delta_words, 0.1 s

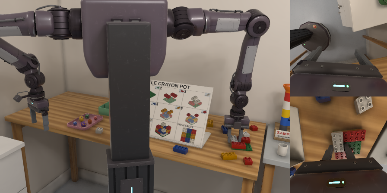R 436 633 1264, 0 100 0, 99 0 -17, 39. L -473 529 1202, 0 100 0, -70 0 71, 110. Base. Camera 663, 0 31 95, 100 -1 0

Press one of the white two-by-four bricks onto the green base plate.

R right 0 tipaway 0 open 5 L right 0 tipaway 0 B500500500
